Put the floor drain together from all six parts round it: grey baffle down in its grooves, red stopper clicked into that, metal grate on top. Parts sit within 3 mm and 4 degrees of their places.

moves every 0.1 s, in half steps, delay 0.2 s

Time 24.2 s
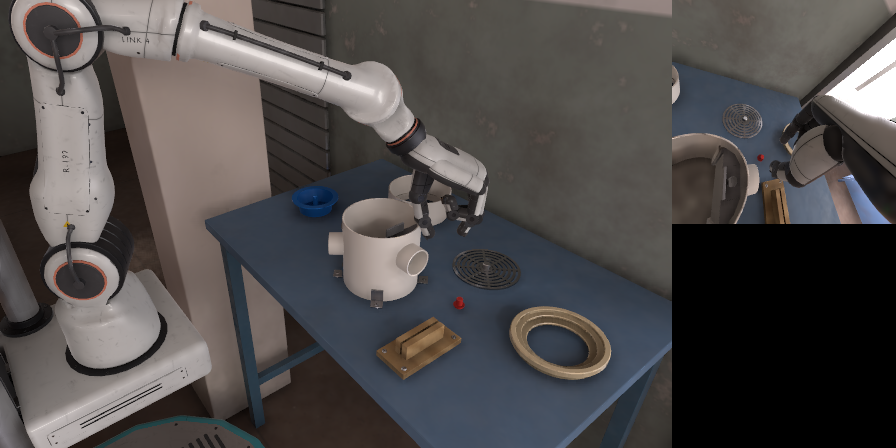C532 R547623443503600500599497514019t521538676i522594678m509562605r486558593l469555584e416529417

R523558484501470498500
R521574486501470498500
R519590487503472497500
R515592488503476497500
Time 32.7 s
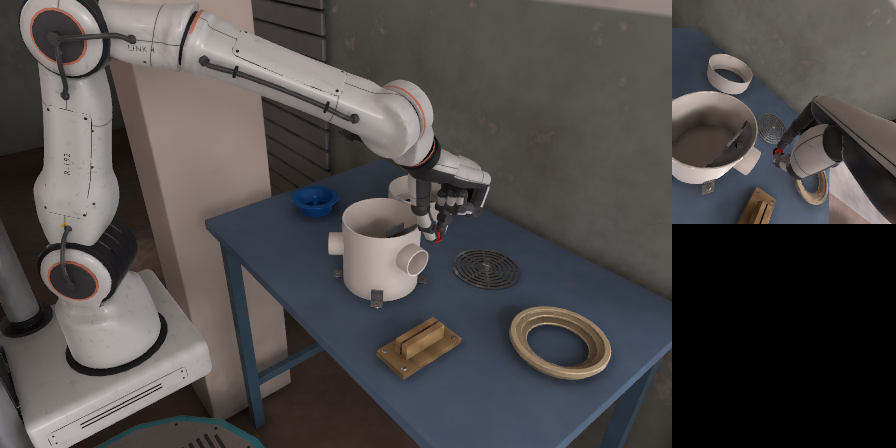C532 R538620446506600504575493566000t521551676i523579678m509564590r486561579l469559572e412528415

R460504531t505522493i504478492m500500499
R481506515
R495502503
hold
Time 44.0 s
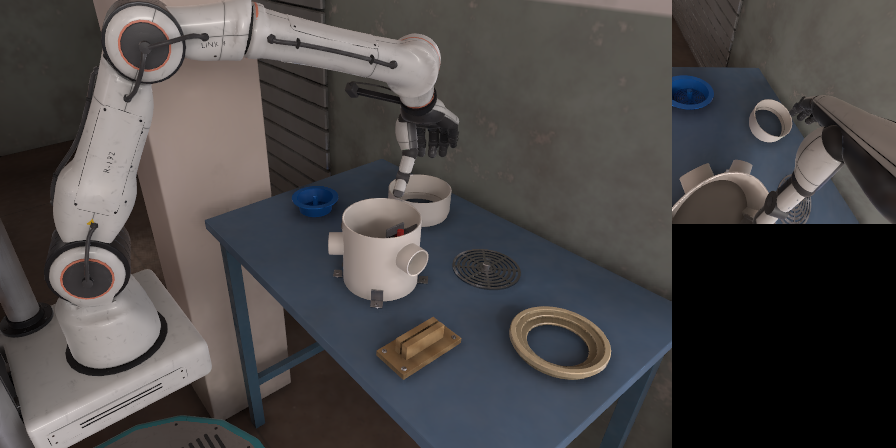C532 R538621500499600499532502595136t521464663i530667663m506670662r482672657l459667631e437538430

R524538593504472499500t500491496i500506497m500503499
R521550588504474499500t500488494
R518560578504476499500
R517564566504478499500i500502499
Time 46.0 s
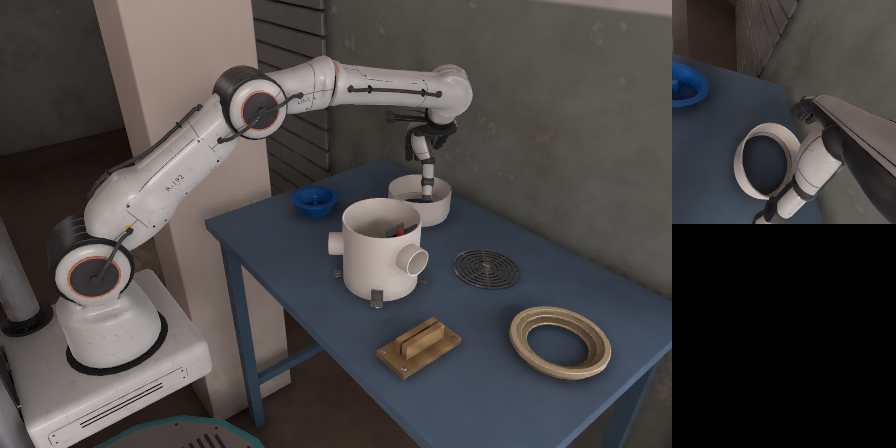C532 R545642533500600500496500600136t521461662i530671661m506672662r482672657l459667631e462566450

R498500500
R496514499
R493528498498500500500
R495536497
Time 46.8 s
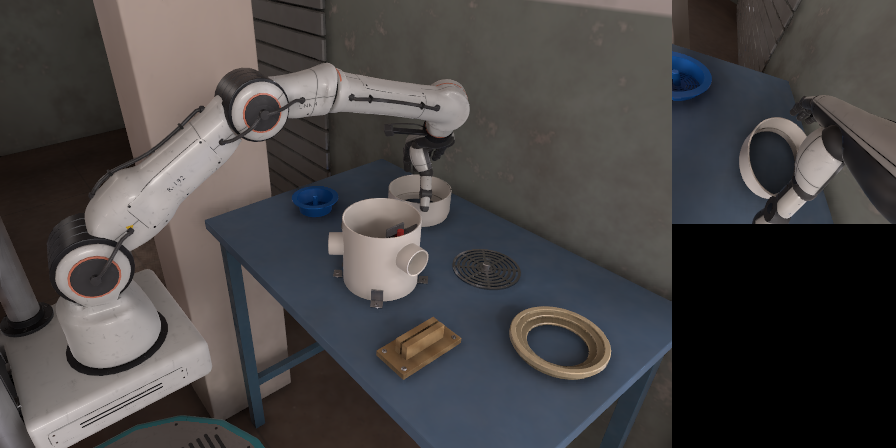C532 R545652533500600499496501600136t521461662i530671661m506672662r482672657l459667631e463567450

hold
hold
hold
R500498498
Rt500506502i500496504m500495504r500495504l501493506
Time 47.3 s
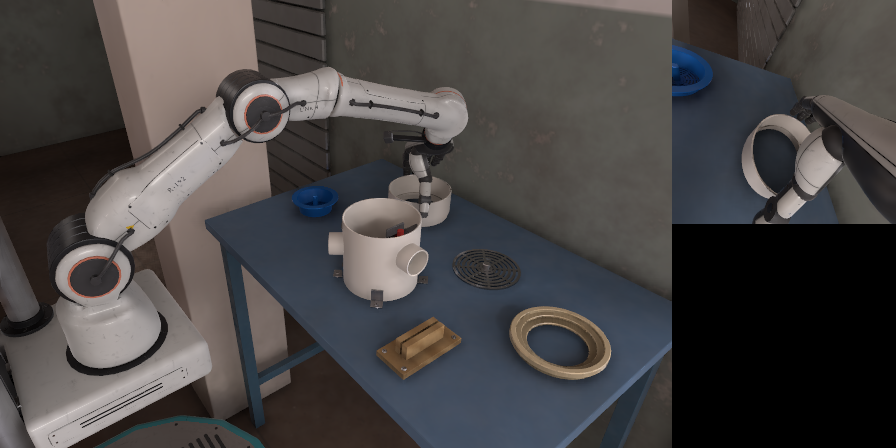C532 R545654533500600500496500600136t521461662i530671661m506672662r482672657l459667631e463567450

hold
Rt500505502i500495504m500495504r500495504l500493506
Rt500505504i500494504m500495504r500496504l499495504
Ri500495504m500496504r500496504l499492506
Ri500496504m500495504r500495504l500489507
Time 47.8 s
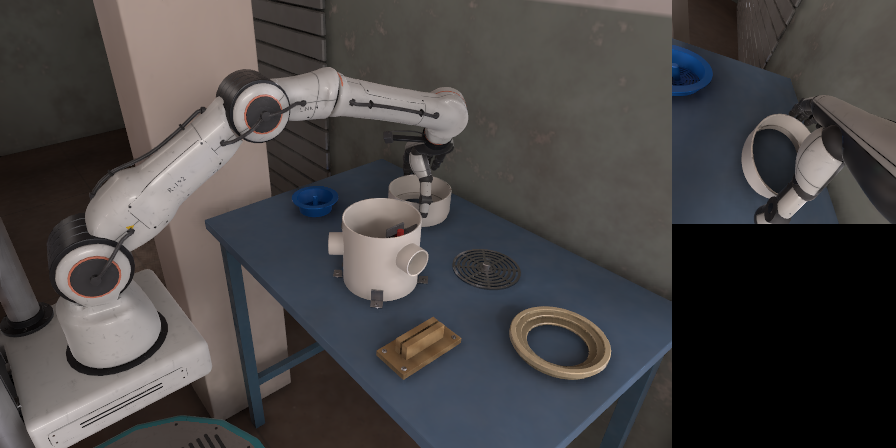C532 R545654533500600499496501600136t521467664i530666665m506666666r482667661l461657639e463567450

Rt500503501i500495503m500495503r500494504
Rt500503501i500494504m500494503r500494504
Rt500503502i500494504m500495503r500494503
Rt500503502i500498501m500496503r500494503
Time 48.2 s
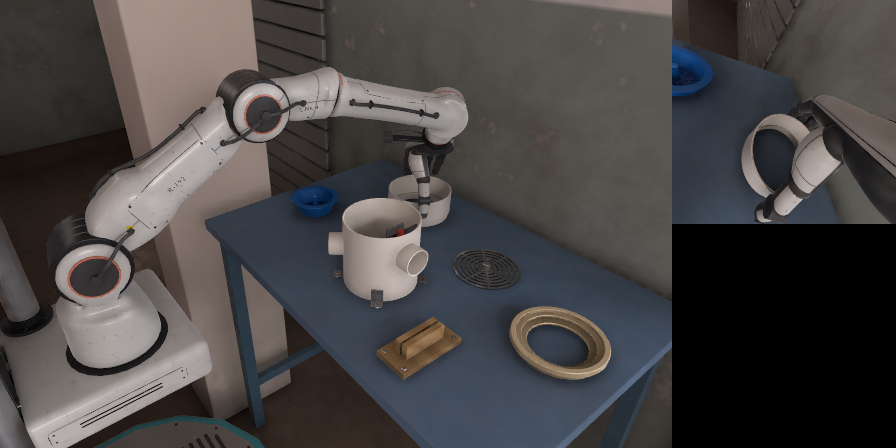C532 R545654533500600500496500600136t521472668i530660670m506660671r482661666l460646647e463567450

Rt500504503i500501499m500496503r500495503
Rt500505503m500495503r500496503l500504498
Rt500505503m500495503r500496502
Ri500499500m500499500
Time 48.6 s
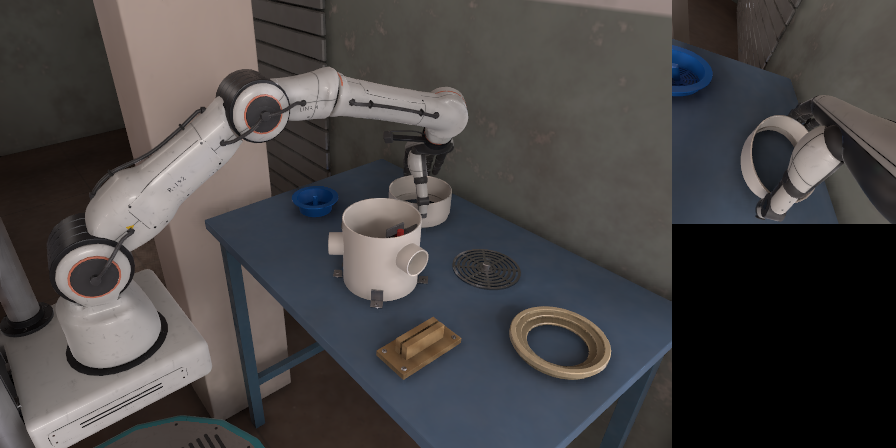C532 R545654533500600500496500600136t521476671i530658672m506654675r482654671l460645647e463567450

Rt501509502i500494502m500498500l500499501
Rt501519504i500490504m500495500
Rt500524505i500488504m500491501l500498501
Rm500489501l500501499
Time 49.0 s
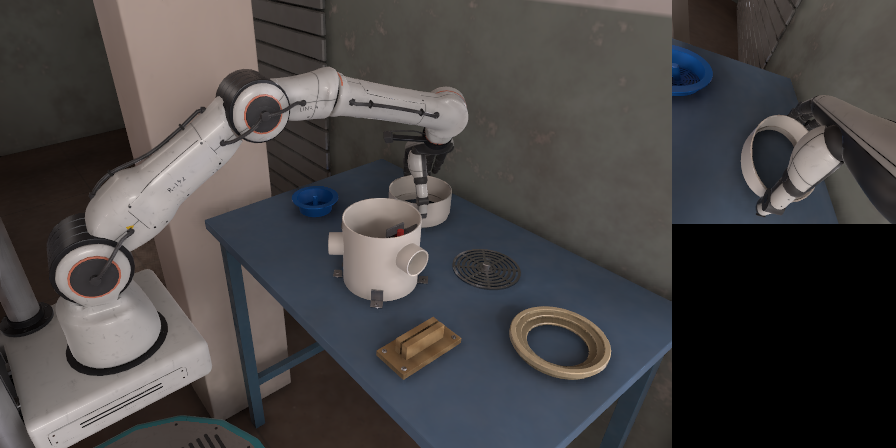C532 R545654533500600499496501600136t521480673i530656672m506654676r483650672l460648645e463567450

Rt499520504i500487504m500488502r500499501l500502499
Ri500488504r500497501
Rr500496501
hold
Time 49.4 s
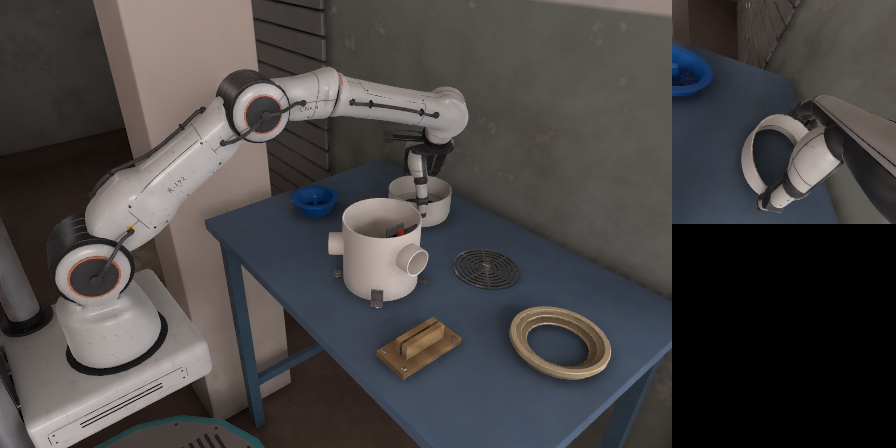C532 R545654533500600499496501600136t522484674i530655672m506655676r482651672l461645647e463567450

Rm500487502l500499501
R498490499
R497474497
R495448489502502500500t498518503m501486502l500501499
R490426476502506500500
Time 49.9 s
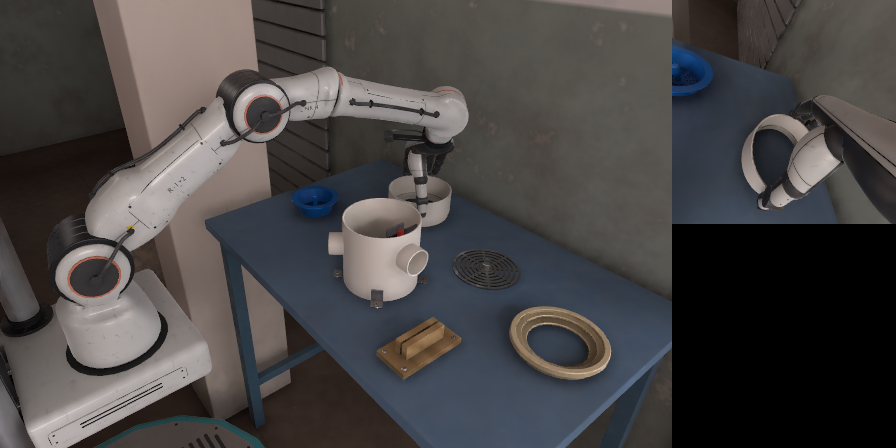C532 R545653533500600499496501600136t522484674i530655672m505655676r482650672l461646646e462567450

R485414465500508500500
R481410457500510500500t497518503i499487504l500502499
R479412452500510502500
R476410446499512502500
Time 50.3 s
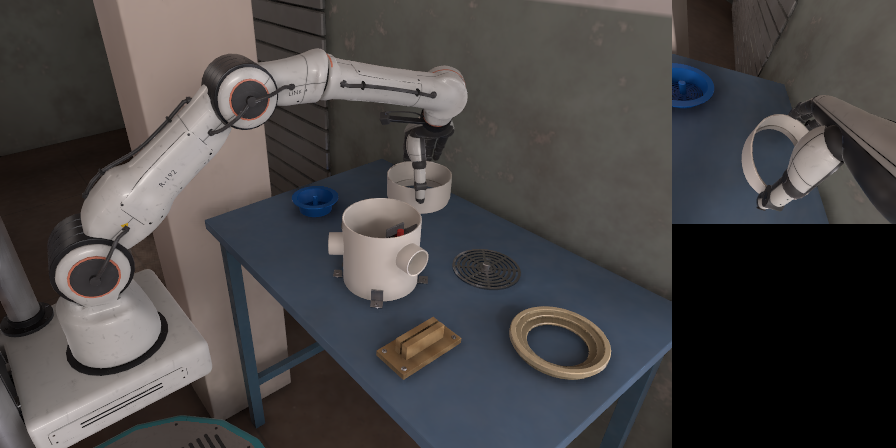C532 R542637527501600500501500600136t522484674i530655672m506655676r482651672l460647645e455556445

R472414441498512500500
R470420433498514500500
R468430424499516502500t496517503r501496501
R462444417499518502500
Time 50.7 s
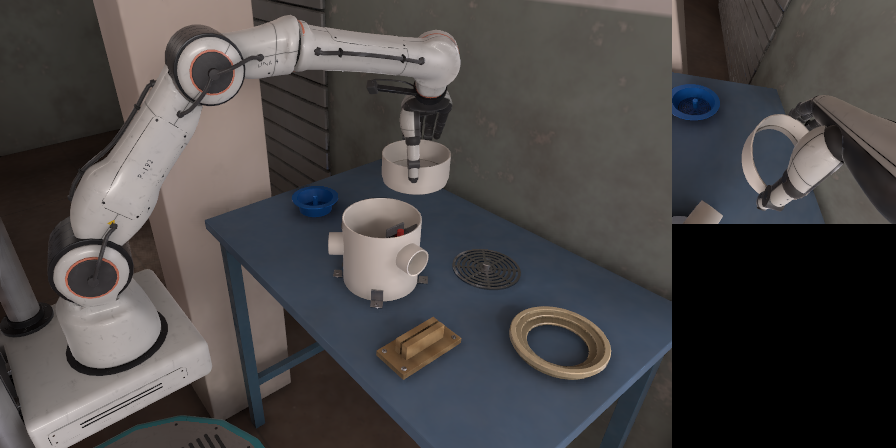C532 R537619516501600501510499600136t522484674i530655672m506655676r482651672l460648645e444543436

R458464410499520502500
R457482404499522502500
R457496404499522502500
R457504404498520500500
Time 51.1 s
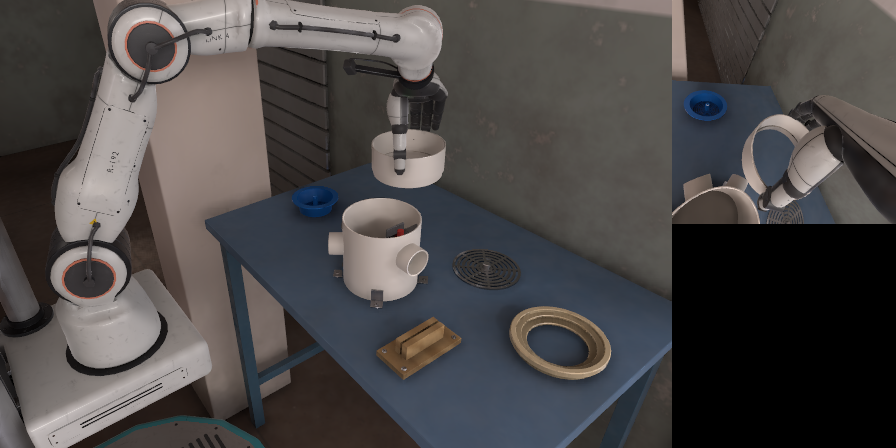C532 R530609497501600501525499597136t520483674i530655672m506655676r482650672l460648645e427533425

R457508404498520500500
R458512408499520502500
R466514426497516503500
R476514446497512503500
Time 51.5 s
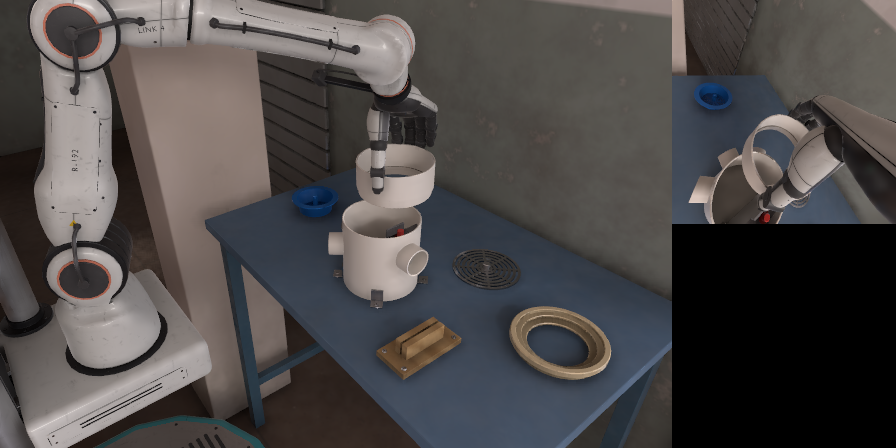C532 R521610476501600502540498592136t520483674i530655673m506655676r482650672l460648645e411528418

R485508467497508503500
hold
R499500496
R500500500t499517503r501495501
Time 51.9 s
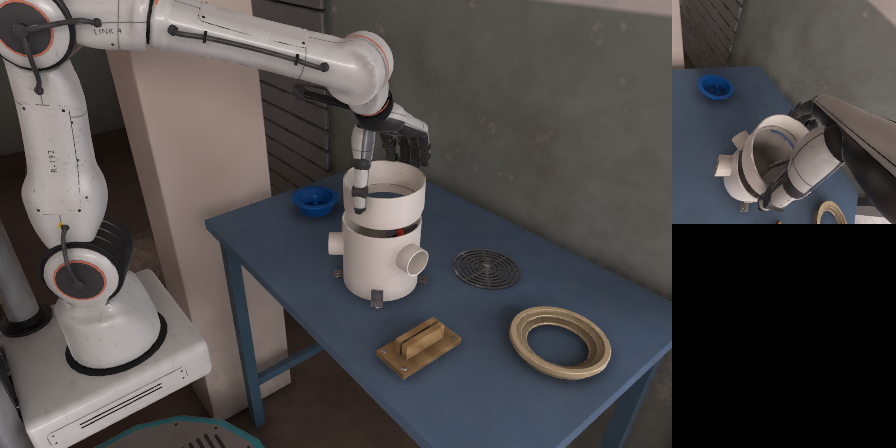C532 R516612466500600501547499588136t520483674i530655673m506655676r482650672l460648645e405528416

hold
hold
hold
hold
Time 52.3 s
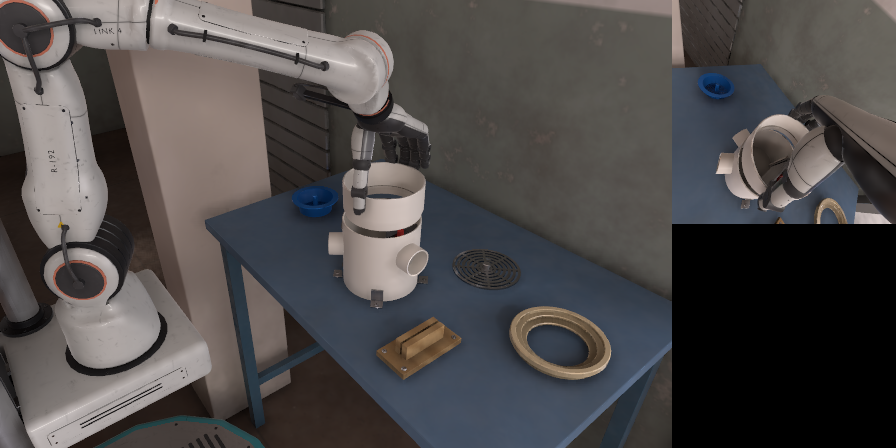C532 R516612466499600500547500588136t521484674i530655673m506655676r483650672l460648645e406528416

R498500499
R498506500
R498508500
R498510500498500500500
R498510499
R498510499
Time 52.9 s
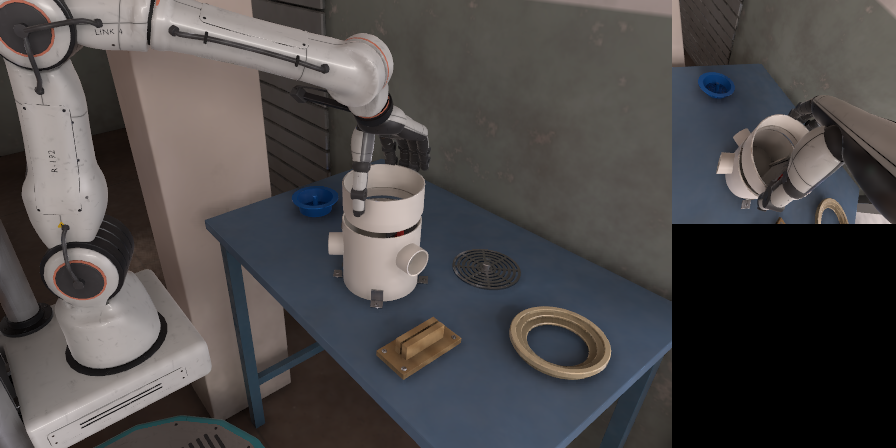C532 R516614466499600500547500588136t521484674i530655672m506655676r483650672l460648645e406528416

R498508500
R498506500
R498508499
R500508498
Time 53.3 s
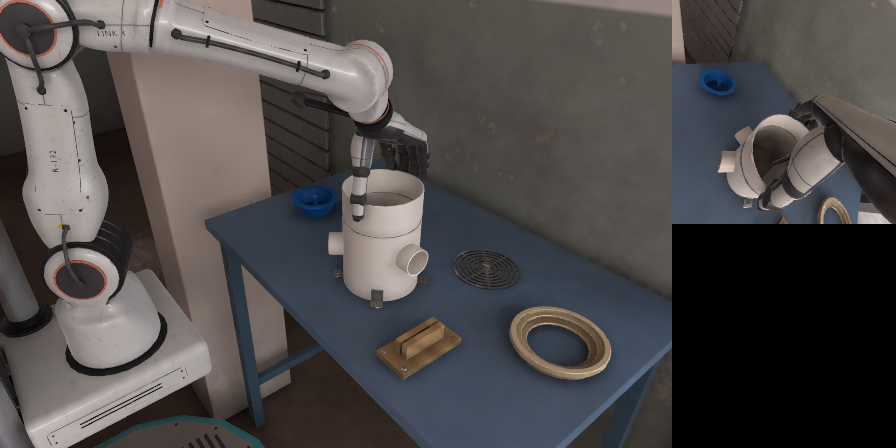C532 R516617466499600500547501588136t521484674i530655672m506655676r483650672l460648645e407528417

R500508500
R498508500t498515503i498487504m501485502
R498508499
R498504499
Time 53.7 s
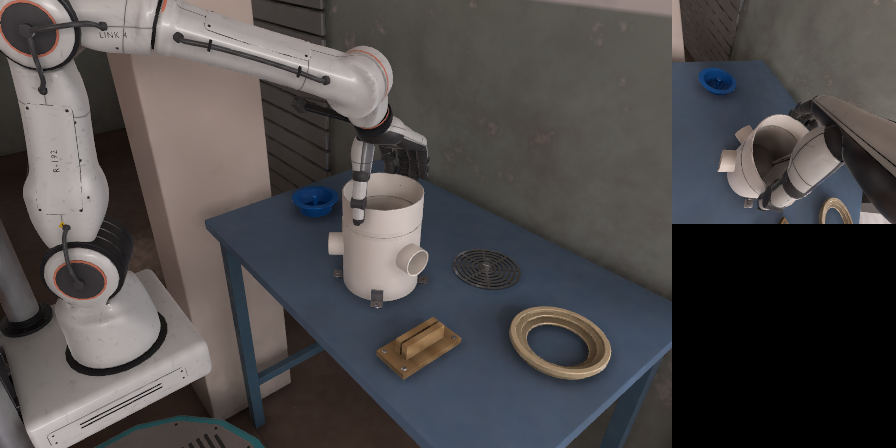C532 R516619466499600500547501588136t521484674i530655673m506655676r483650672l460648645e407528417

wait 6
R500498500500500500500
hold
hold
R498498499
Rt499510502i499493502m501492501r500498501
Rt500502500i500499500m500499500r500499500
Rt500499500i500501500m500501500r500501500l500501499
Rt500498499i500501499m500501499r500501500l500502499
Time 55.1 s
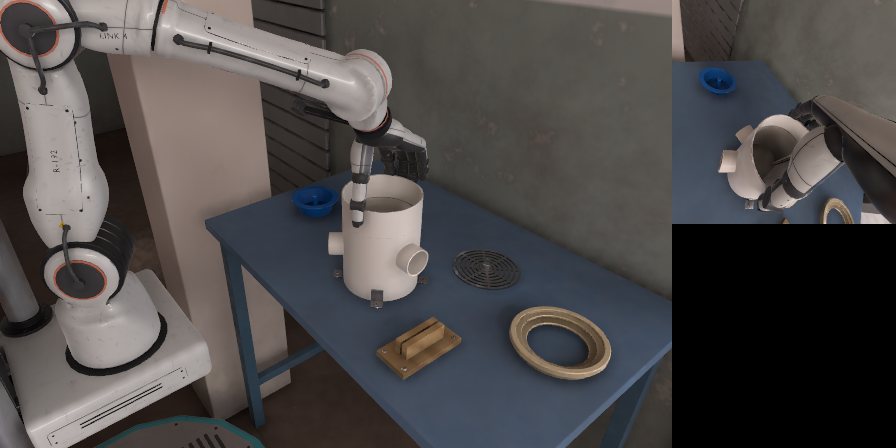C532 R516619467499600500547500588136t521482673i530655672m506655676r482650672l460648645e407528417

Rt500498499i500501499m500502499r500502499l500503498
Rt500498498i500502498m500502498r500503499l500503498
Rt499491495i500508495m500508494r500510494l501506495
Rt500488493i500512492m500510492r500515490l499514489
Rt504490494i500509494
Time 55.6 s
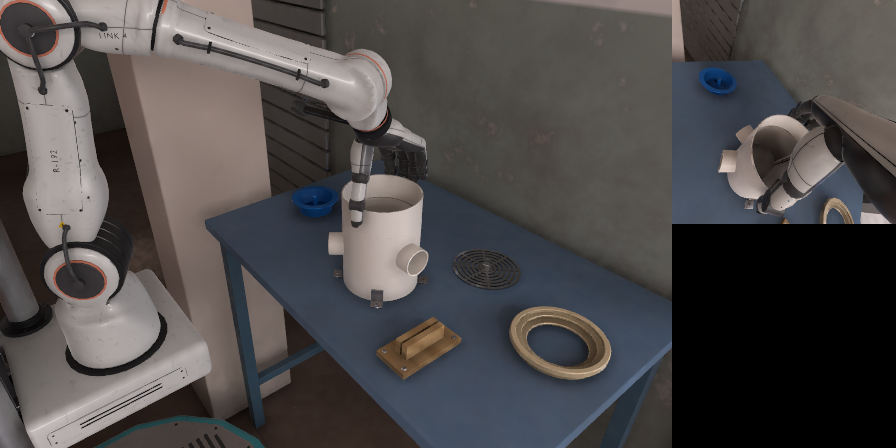C532 R516619467499600500547500588136t521479671i530658670m506658674r482653671l461649645e407528417

Rt501495497i500503499
Rt499499498i500499501l499505496
Rl499505496
hold
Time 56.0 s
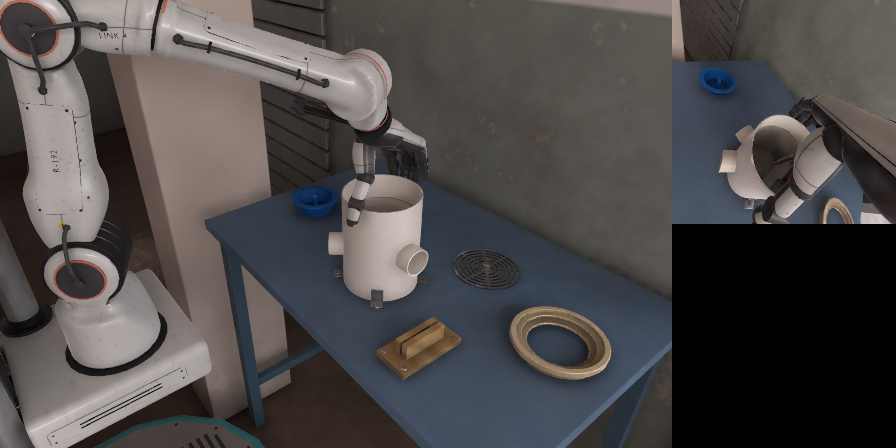C532 R516619467499600500547500588136t523467665i530668665m505667667r482667662l461659638e407528417

Rm500499500
Rt500499500
hold
hold
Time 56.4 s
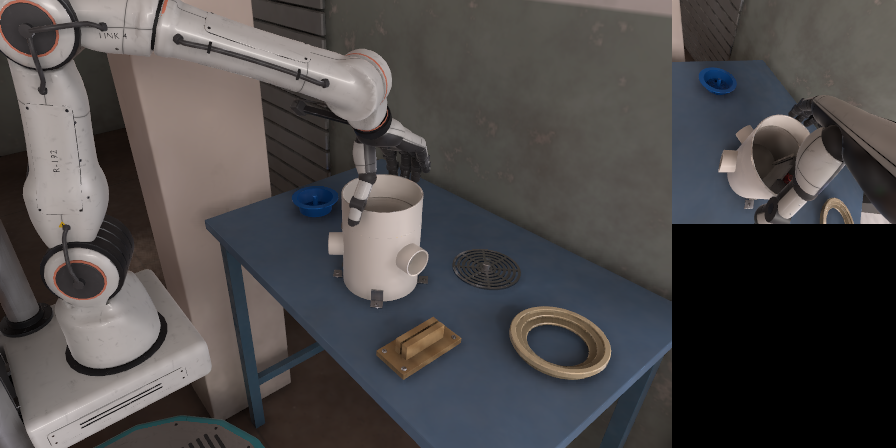C532 R516619467499600500547501588136t521467664i530666665m505666667r482667662l460663634e407528417

R500480498t500494498i500505497m500505496r500505496l500505495
R503458495t500492497i500507495m500507494r500507494l499507494
R517446485500502500500t500493497
R538454472500504500500t500497498i500502497
R561480457500508500500
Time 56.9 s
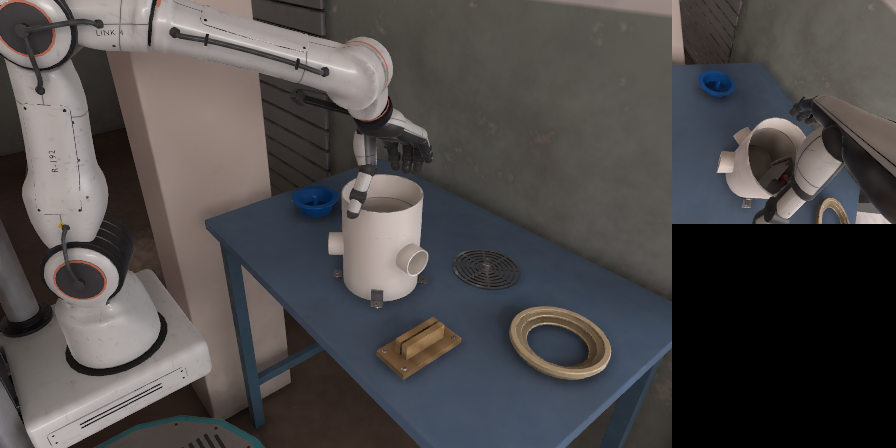C532 R518612465500600500548500588136t521460661i530672661m505673661r482673656l459669628e406528416

R577506447498510500500
R582526442498512500500
R582538442500512500500
R580546442501510498500
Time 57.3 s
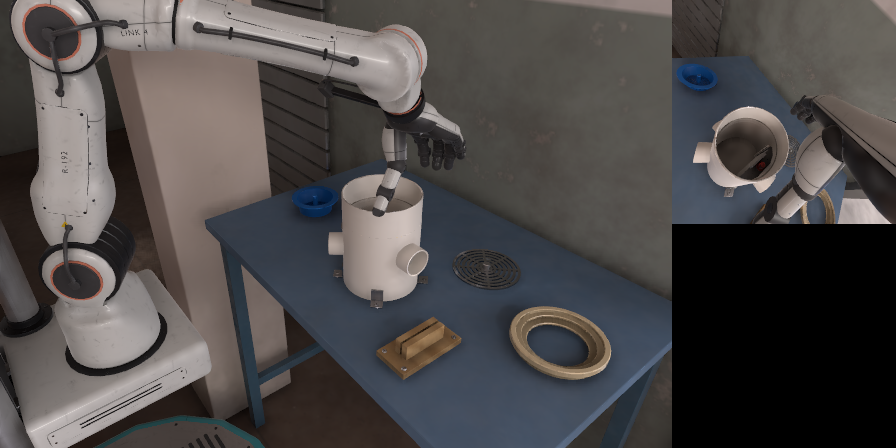C532 R533611455499600499554501584136t521459661i530672660m505673661r482674656l459670627e419530416

R576552443500510498500
R573554446500510498500
R573556448499510496500
R573556448499510496500
